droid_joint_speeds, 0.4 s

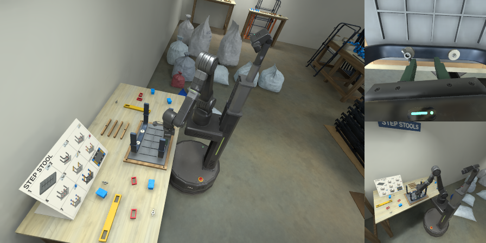R joints -64 34 107 0 38 56, 286 319 77, 0 0 -100, 14 -99 0, 39. Torso joints 410. Base. Camera 224 1137 1047, -1 -73 -68, -98 -13 16

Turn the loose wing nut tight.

[0.02, 0.14, -0.28, 0.00, 0.15, -0.44, 0.64, 0.000, 0.000, 0.000, 0.000]
